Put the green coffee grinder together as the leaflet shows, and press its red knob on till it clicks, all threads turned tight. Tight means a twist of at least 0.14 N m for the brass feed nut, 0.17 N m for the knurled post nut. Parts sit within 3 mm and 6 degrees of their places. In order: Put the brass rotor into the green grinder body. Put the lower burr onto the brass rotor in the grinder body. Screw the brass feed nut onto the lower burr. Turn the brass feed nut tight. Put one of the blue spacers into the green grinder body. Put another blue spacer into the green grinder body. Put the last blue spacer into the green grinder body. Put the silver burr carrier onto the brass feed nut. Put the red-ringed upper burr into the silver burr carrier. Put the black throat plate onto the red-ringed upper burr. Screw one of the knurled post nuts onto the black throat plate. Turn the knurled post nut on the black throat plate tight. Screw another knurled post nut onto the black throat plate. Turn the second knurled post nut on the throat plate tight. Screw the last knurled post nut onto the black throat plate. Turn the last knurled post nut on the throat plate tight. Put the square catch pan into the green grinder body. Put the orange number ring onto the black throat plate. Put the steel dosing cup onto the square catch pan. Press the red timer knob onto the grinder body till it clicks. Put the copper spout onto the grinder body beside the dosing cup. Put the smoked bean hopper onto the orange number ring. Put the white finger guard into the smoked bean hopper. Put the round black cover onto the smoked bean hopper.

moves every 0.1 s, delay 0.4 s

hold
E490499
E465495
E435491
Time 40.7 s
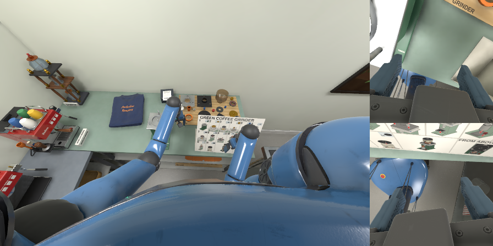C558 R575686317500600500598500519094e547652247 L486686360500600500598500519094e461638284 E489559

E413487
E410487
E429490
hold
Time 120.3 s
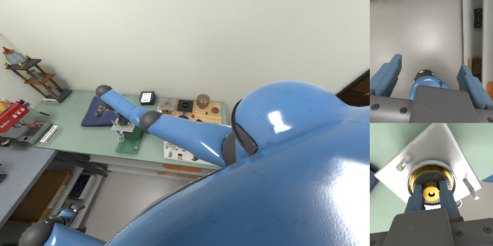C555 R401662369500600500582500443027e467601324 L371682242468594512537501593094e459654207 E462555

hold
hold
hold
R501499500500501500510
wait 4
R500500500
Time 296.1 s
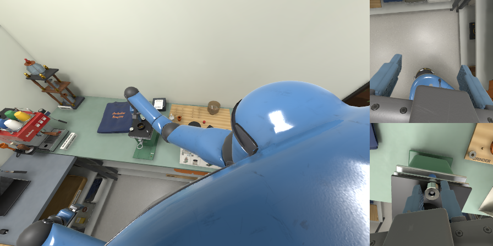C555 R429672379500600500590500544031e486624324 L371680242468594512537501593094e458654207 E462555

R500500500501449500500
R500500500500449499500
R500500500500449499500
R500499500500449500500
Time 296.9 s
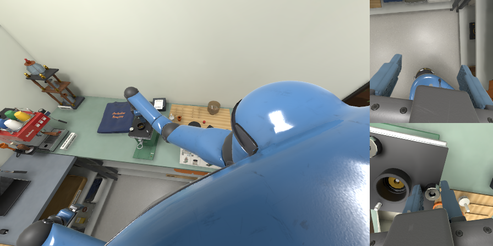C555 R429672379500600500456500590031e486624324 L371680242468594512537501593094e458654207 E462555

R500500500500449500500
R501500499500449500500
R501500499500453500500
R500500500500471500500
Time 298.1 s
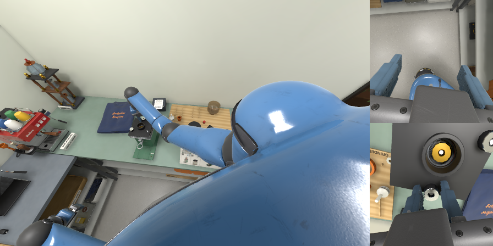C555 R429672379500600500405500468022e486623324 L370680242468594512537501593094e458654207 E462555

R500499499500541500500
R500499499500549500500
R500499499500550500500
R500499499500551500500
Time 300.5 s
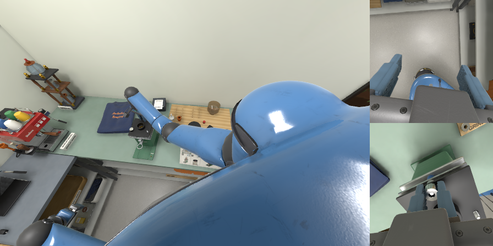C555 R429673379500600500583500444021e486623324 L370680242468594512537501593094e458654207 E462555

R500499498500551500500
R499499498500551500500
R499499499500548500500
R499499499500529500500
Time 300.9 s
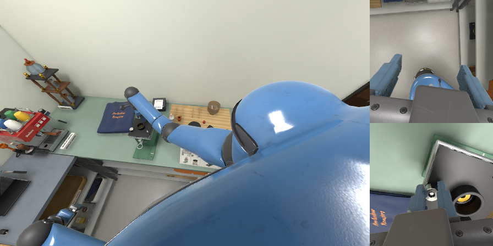C555 R429673379500600500519500402021e486623324 L370680242468594512537501593094e458654207 E462555

R499499499500509500500
hold
hold
R500499499500500500510
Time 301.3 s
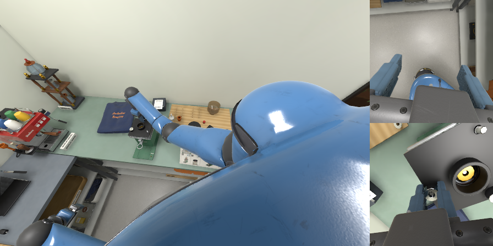C555 R429673379500600500456500410021e486623324 L370680242468594512537501593094e458654207 E462555

hold
hold
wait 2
R500500500
R500500500500488500500
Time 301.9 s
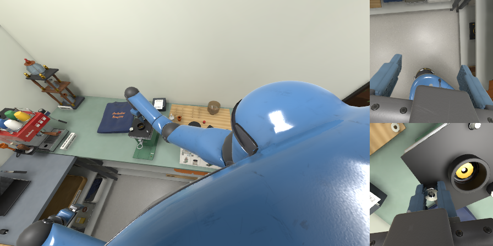C555 R429673379500600500455500411025e486624324 L370680242468594512537501593094e458654207 E462555

R500500500500467500500
R500500500500453500500
R500500500500449500500
R500499500500450500500
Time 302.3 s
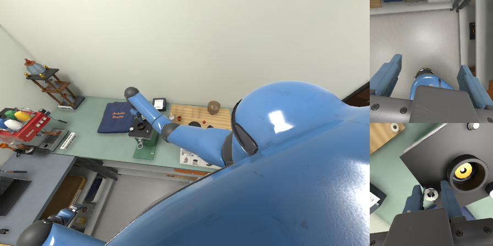C555 R429673379500600500462500408031e486623324 L370680242468594512537501593094e458654208 E462555

R500499500500449500500
R501500500500449500500
R501500500500449500500
R500500500500449500500
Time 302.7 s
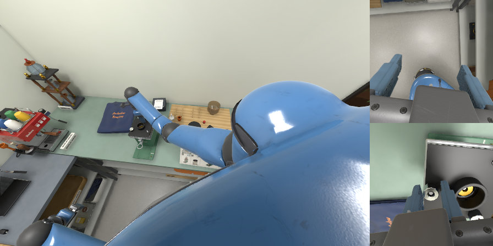C555 R429673379500600500535500406031e486623324 L370680242468594512537501593094e458654207 E462555

R500500500500449500500
R500499499500449500500
R500499499500449500500
R500500500500449500500
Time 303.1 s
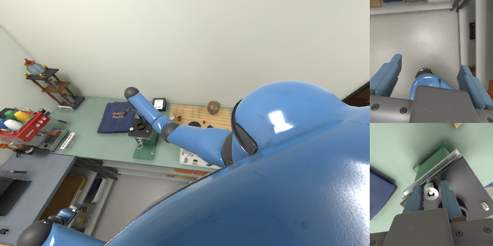C555 R429673379500600500591500459031e486623324 L370680242468594512537501593094e458654207 E462555

R500500500500449500500
R500499500500449500500
R500499500500449500500
R500500500501450500500
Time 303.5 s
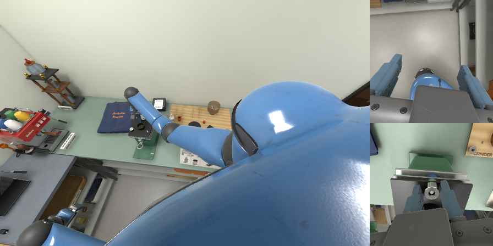C555 R429673379500600500594500535031e486624324 L370680242468594512537501593094e458654208 E462555

R501500500501449500500
R501500500500449500500
R500500500500449499500
R500500500500449500500
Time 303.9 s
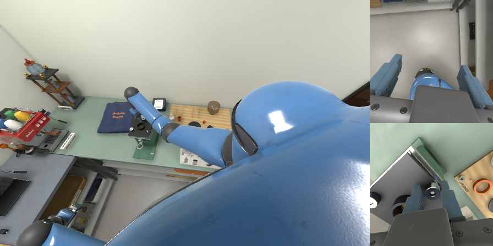C555 R429673379500600500542500591031e486624324 L370680242468594512537501593094e458654207 E462555

R500499500500449500500
R500499500500449500500
R500499500500449500500
R500500500501449500500
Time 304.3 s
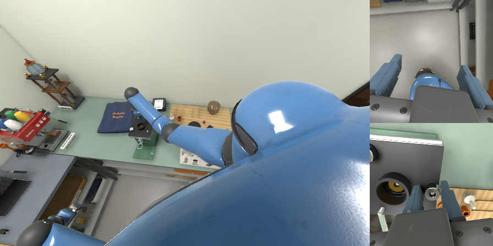C555 R429673379500600500465500594031e486624324 L370680242468594512537501593094e458654207 E462555

R500500500501449500500
R500500499500449500500
R500499500500449500500
R500499500500461500500
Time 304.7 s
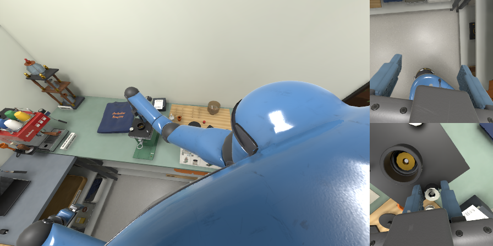C555 R429673379500600500409500542031e486624324 L370680242468594512537501593094e458654207 E462555

R500500500500481500500
hold
hold
R501499500500501500483
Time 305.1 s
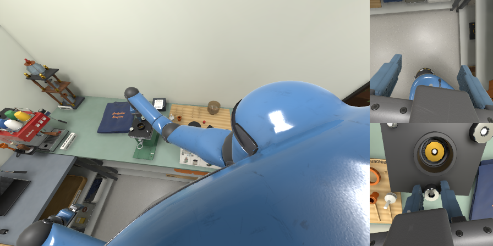C555 R429673379500600500404500472031e486624324 L370680242468594512537501593094e458654207 E462555

hold
R500500500500500500500
hold
hold
hold
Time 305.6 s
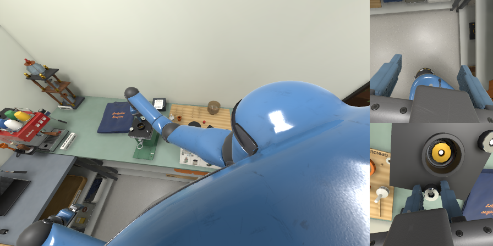C555 R429673379500600500405500468030e486624324 L370680242468594512537501593094e458654207 E462555

R500500500500512500491
R500500500500533500500
R500500500500546500500
R500500500500550500500
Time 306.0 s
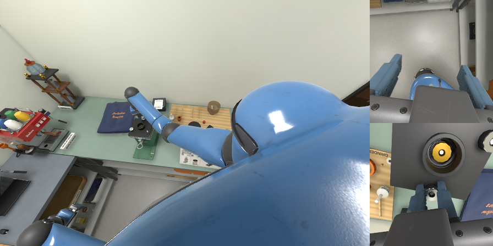C555 R429673379500600500405500468021e486624324 L370680242468594512537501593094e458654208 E462555

R500500500500551500500
R500500500500551500500
R500500499500551500500
R501500499500551500500
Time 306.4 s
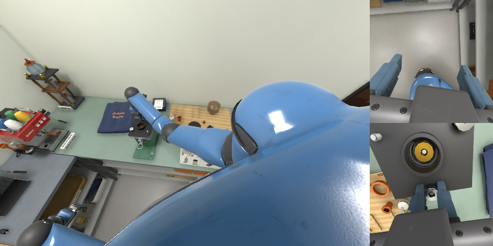C555 R429673379500600500404500529021e486624324 L371680242468594512537501593094e459654208 E462555

R501500499500551500500
R501500499500551500500
R501500499500551500500
R501500499500551501500
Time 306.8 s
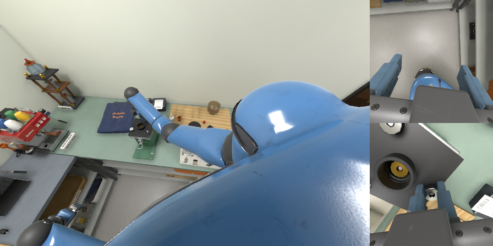C555 R429673379500600500453500588021e486624324 L371680242468594512537501593094e459654207 E462555

R501500499500551501500
R501500498500551500500
R501500498500551500500
R501500498500551500500
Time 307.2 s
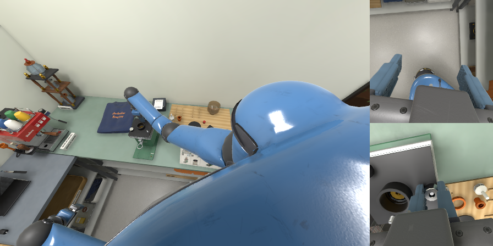C555 R429673379500600500529500596021e486623324 L371680242468594512537501593094e459654207 E462555

R501500498500551500500
R501500498500551500500
R501500498500551500500
R500500498500551500500
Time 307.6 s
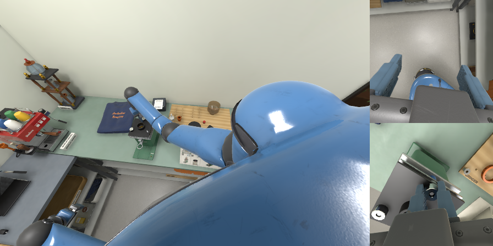C555 R429673379500600500588500547021e486623324 L371680242468594512537501593094e459654207 E462555

R500500498500551500500
R500500498500551500500
R500500498500551500500
R500500498500551500500
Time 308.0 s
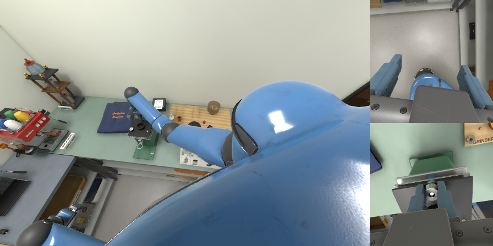C555 R429673379501600500596499471021e486623324 L370680242468594512537501593094e458654207 E462555

R500500498500551501500
R499500498500551501500
R499500498500551500500
R499500498500551500500
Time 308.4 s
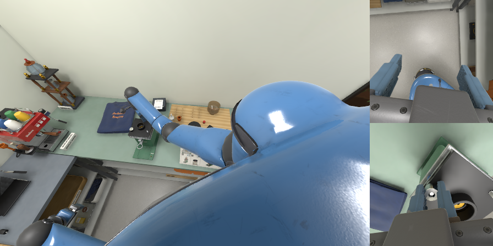C555 R429673379500600500547499412021e486623324 L370680242468594512537501593094e458654207 E462555

R499500499500539500500
R499500499500519500500
hold
hold
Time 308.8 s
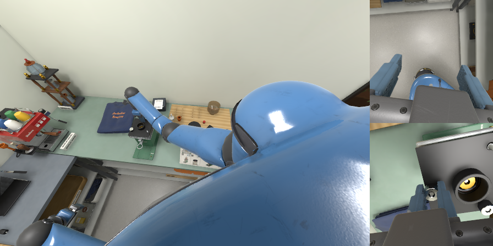C555 R429673379500600500471500404021e486623324 L370680242468594512537501593094e458654207 E462555

R499500499500499500510
hold
hold
hold
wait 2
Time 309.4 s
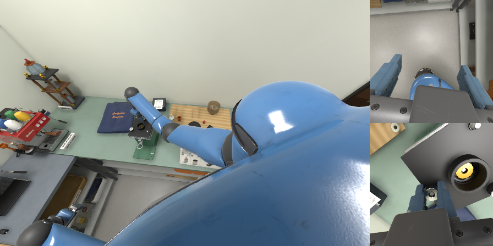C555 R429673379500600500455500411021e486623324 L370680242468594512537501593094e458654207 E462555

R501500500500496500500
R501500500500478500500
R501500500500459500500
R500500500500451500500
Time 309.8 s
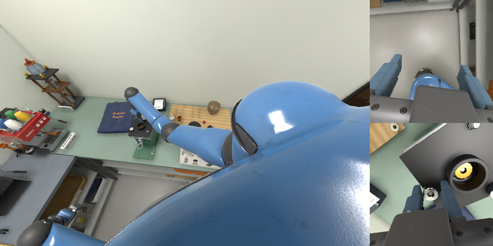C555 R429673379500600500455500411031e486623324 L371680242468594512537501593094e459654208 E462555

R500500500500450500500
R500499500500449500500
R500499500500448500500
R500500500500449500500
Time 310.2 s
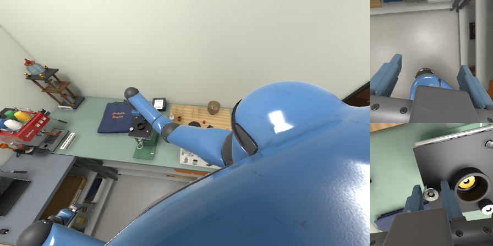C555 R429673379500600500506500400031e486623324 L370680242468594512537501593094e458654207 E462555

R500500500500449500500
R500500499500449500500
R500499499500449500500
R500499500500449500500
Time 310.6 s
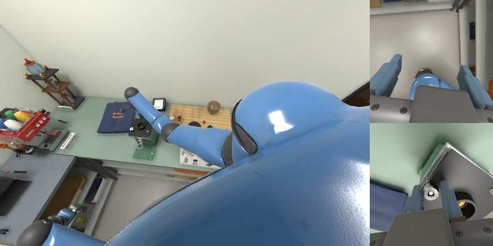C555 R429673379500600500575500433031e486623324 L370680242468594512537501593094e458654207 E462555

R500500500500449500500
R501500500500449500500
R501500500500449500500
R500499500500449500500
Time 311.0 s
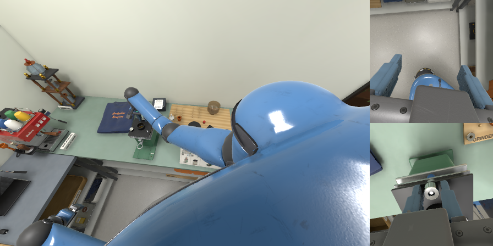C555 R429673379500600500600500506031e486624324 L370680242468594512537501593094e458654207 E462555

R500499500500449500500
R500500500500449500500
R500500500501449500500
R500499500501450500500
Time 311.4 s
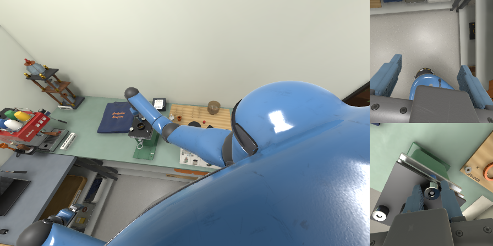C555 R429673379500600500566500575031e486624324 L370680242468594512537501593094e458654207 E462555

R500499500500449500500
R500500500500449499500
R500500500500449500500
R500500500500449500500
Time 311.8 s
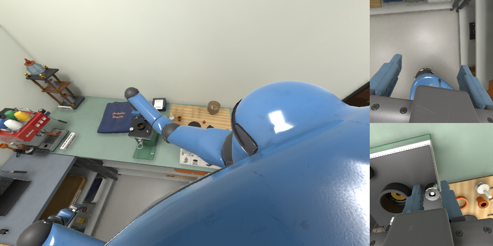C555 R429673379500600500494500600031e486624324 L370680242468594512537501593094e458654207 E462555

R500500500500449500500
R500499499500449500500
R500499500501449500500
R500500500501449500500
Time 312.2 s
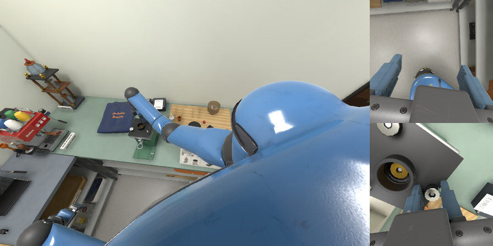C555 R429673379500600500425500567031e486624324 L370680242468594512537501593094e458654207 E462555

R500500500500453500500
R500500500500471500500
R501499500500490500500
hold
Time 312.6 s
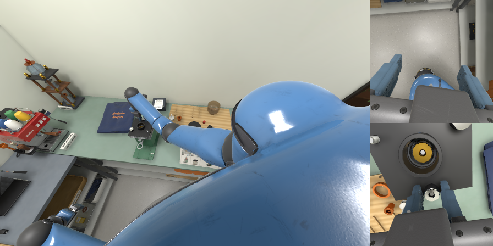C555 R429673379500600500400500494031e486624324 L370680242468594512537501593094e458654207 E462555

R500500500500500500483
hold
hold
hold
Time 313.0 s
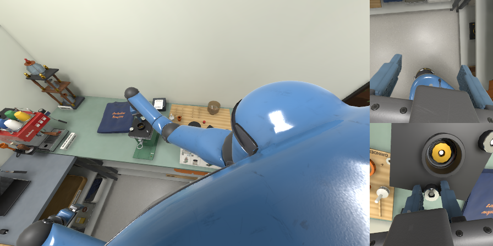C555 R429673379500600500405500468031e486624324 L370680242468594512537501593094e458654207 E462555

hold
hold
R500499499500504500500
R500499499500521500491
R500499499500540500500
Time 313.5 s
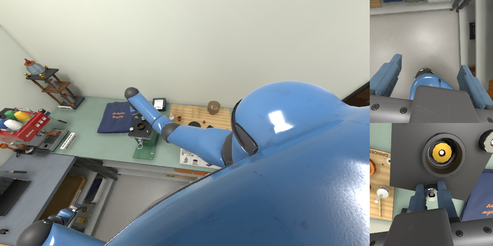C555 R429673379500600500405500468021e486624324 L370680242468594512537501593094e458654207 E462555

R500499500500548501500
R500500500500549501500
R500500500500549500500
R500500499500549501500
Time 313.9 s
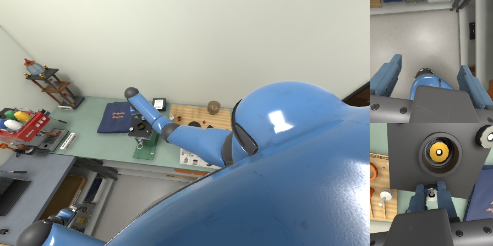C555 R429673379500600500400500491021e486624324 L371680242468594512537501593094e459654207 E462555

R500500499500550501500
R501500499500550500500
R501500499500549500500
R501500499500549501500
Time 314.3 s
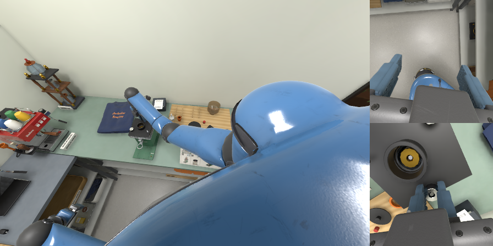C555 R429673379500600500421500561021e486624324 L370680242468594512537501593094e458654208 E462555

R501500499500550501500
R501500499500550500500
R501500499500550500500
R501500498500549500500
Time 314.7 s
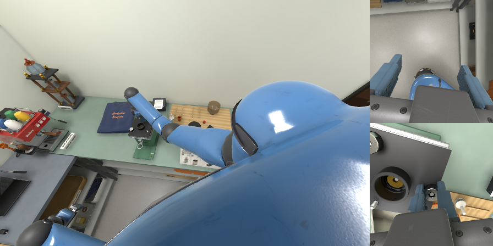C555 R429673379500600500485500599021e486623324 L371680242468594512537501593094e459654207 E462555

R501500498500549500500
R501500498500549500500
R501500498500550500500
R501500498500549500500
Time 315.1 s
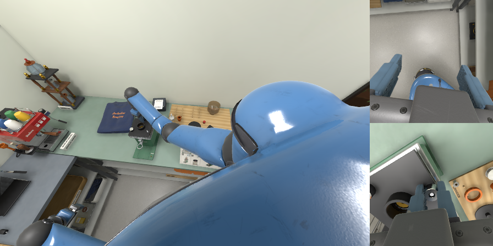C555 R429673379500600500558500582021e486623324 L371680242468594512537501593094e459654207 E462555

R501500498500544500500
R500500498500537500500
R500500498500523500500
hold
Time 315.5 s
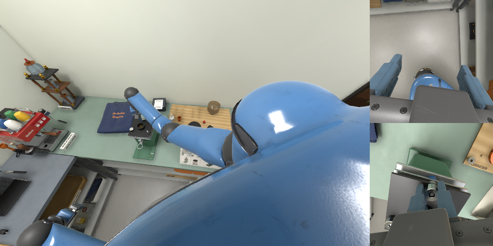C555 R429673379501600500598500520021e486623324 L371680242468594512537501593094e459654207 E462555

hold
hold
R500500499500501500511
hold
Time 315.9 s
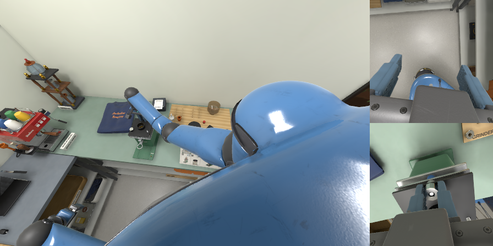C555 R429673379500600500597500477022e486623324 L370680242468594512537501593094e458654207 E462555

hold
hold
R500499500500491500500
R501499500500475500500
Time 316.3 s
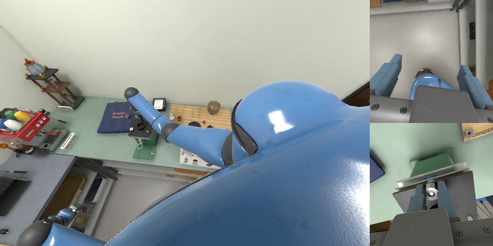C555 R429673379500600500597500477030e486623324 L370680242468594512537501593094e458654207 E462555

R501499500500464500500
R500500500500460500500
R500500500500469500500
R500500500500485500500
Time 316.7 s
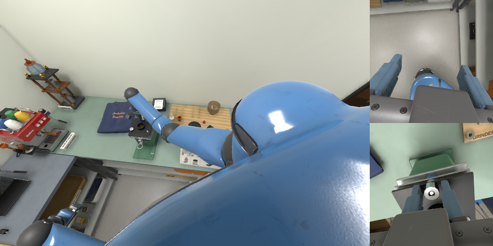C555 R429673379500600500600500494033e486624324 L371680242468594512537501593094e459654207 E462555

hold
hold
R500498500 L500499500
R500494500e500494500 L500494500e500495500
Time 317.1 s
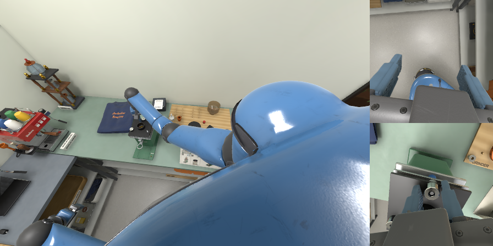C555 R429673379500600500593500537033e486624324 L370680242468594512537501593094e458654207 E462555

R500487500e500487500 L500487500e500487500
R500481500e500481500 L500482500e500481500
R501481500e500481500 L501482499e501481500
R501487500e500486500 L501487499e501486500
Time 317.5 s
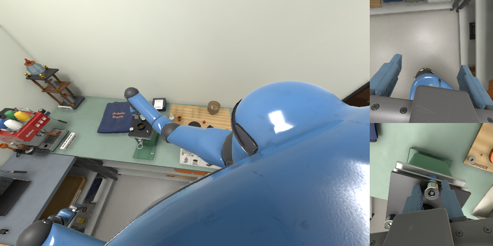C555 R429673379500600500593500537033e486624324 L370680242468594512537501593094e458654207 E462555

hold
hold
hold
hold
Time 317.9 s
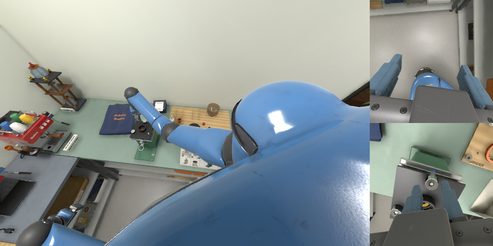C555 R429673379500600500593500537033e486624325 L370680242468594512537501593094e458654208 E462555

L500499500
R503498499500499500500
R510498498499496500500
R520498498498492499500
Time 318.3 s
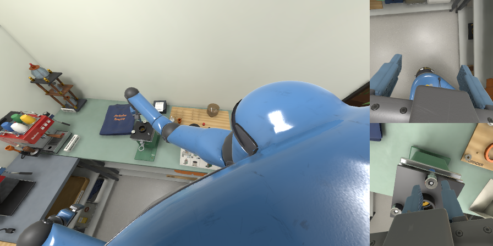C555 R429673379500600500593500537033e486624324 L371680242468594512537501593094e459654207 E462555

R530498498497488499500
R536499498497485499500
R537502500497483500500
R535506501497483500507
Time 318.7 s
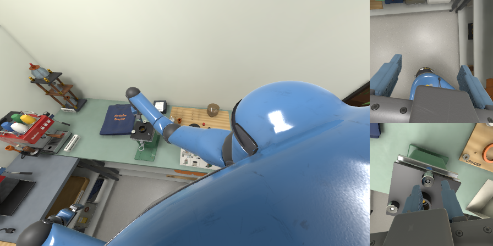C555 R434673379501600499590500543033e489626324 L371680243468594512537501593094e459654208 E462555

R531512502498483500500
R526519503499483501500
R521528505500484501500
R516537506501484501500
